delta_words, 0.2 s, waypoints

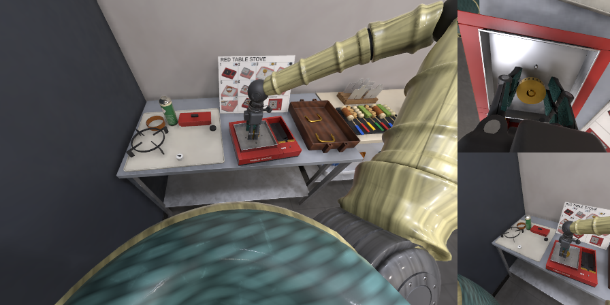R 120 564 560, 1 100 0, -5 0 100, 55. Head -17 53. Camera 655, 0 80 61, 100 0 0

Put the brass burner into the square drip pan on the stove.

R down 8 away 1 tipaway 0 open 15
